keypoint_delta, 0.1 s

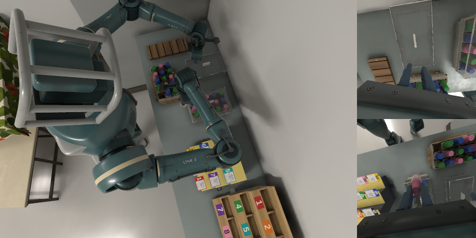R 21 952 367, 0 100 -1, -27 0 96, 20. L 85 1025 613, 0 100 -1, -10 -1 -100, 25. Base. Camera 1973, 0 96 28, 100 0 0

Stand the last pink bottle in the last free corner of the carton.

R451500537495500521505500483 L548511512512500500488500500 B500500500
